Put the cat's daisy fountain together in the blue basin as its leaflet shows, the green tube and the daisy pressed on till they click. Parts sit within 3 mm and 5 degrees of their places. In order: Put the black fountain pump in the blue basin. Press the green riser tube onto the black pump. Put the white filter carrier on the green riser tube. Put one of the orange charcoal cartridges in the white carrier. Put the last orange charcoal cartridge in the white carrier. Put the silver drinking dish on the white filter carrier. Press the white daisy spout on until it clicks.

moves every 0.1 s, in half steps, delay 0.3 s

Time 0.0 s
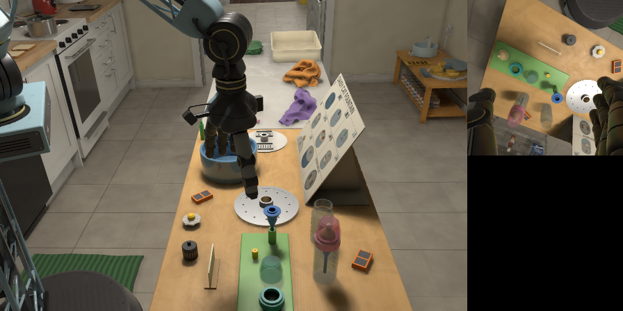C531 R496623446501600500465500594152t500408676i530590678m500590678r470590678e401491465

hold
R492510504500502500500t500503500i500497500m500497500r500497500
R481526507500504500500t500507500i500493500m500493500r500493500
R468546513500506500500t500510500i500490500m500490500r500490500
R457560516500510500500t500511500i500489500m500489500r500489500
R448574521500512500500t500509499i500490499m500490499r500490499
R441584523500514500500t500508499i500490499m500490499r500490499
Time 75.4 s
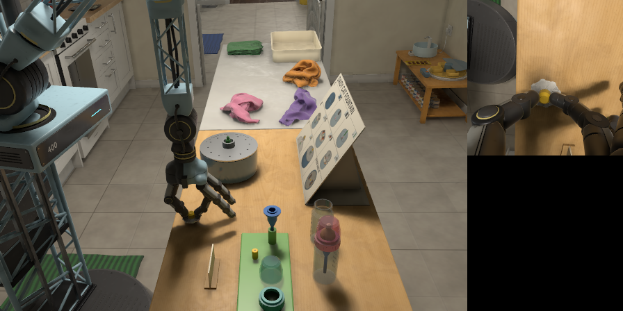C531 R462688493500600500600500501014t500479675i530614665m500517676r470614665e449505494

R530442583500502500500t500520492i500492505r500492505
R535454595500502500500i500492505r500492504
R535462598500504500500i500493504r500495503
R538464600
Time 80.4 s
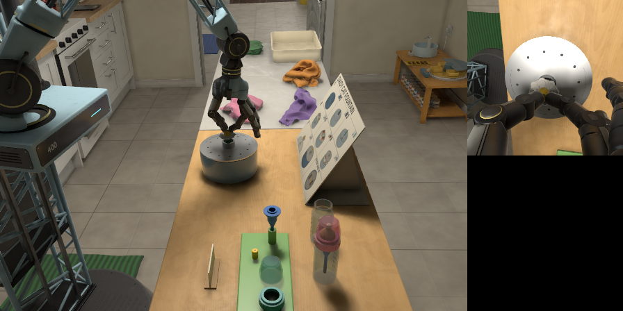C531 R488659565491600501599509494000t500486673i530596675m500510675r470597675e433497536

R498436499500500497500t500477502i500515489m500526503r500517488
R500420500499500492500i500510492
R497420500499500489500
R497428500498500487500
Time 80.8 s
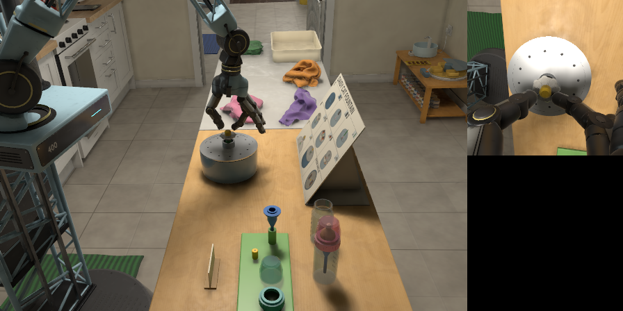C531 R488654565491600501599509494040t500468675i530617663m500531677r470617663e429493534

R497452500498500490500i500501499
hold
R500496500
hold
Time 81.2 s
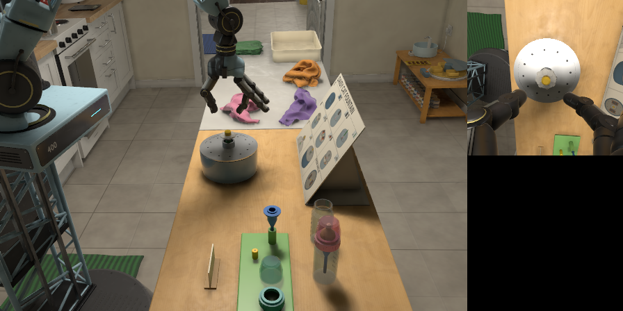C531 R488639565499600500600501494058t500458676i530624657m500540678r470623658e417484531

hold
hold
hold
hold
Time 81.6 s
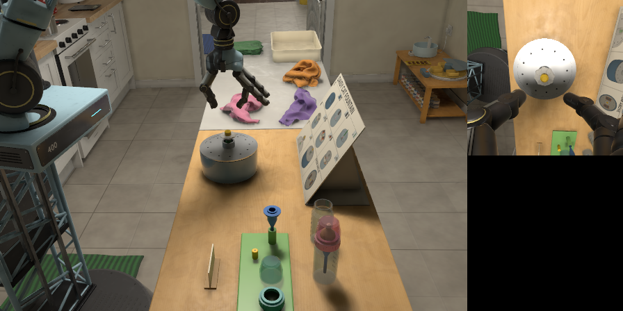C531 R488637565500600500600500494059t500458676i530625657m500540678r470623658e416484531

hold
hold
hold
hold
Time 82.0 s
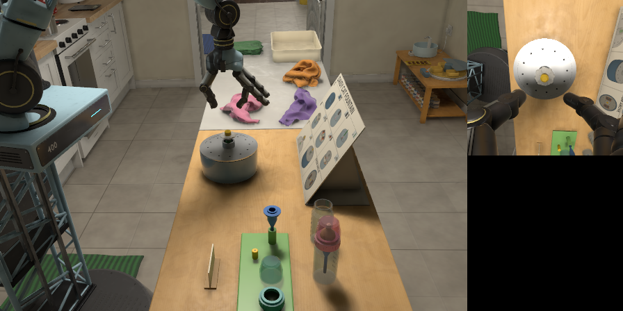C531 R488637565500600500600500494059t500458676i530625657m500540678r470623658e416484531

hold
hold
hold
hold
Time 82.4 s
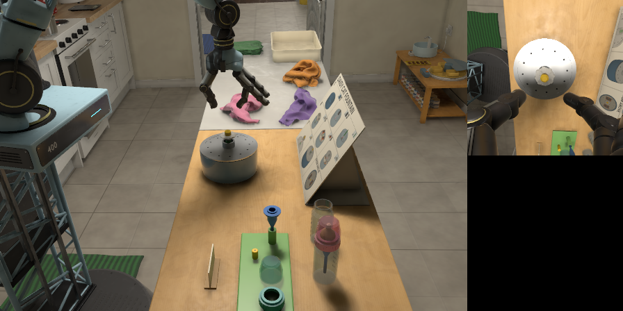C531 R488637565500600500600500494059t500458676i530625657m500540678r470623658e416484531

done
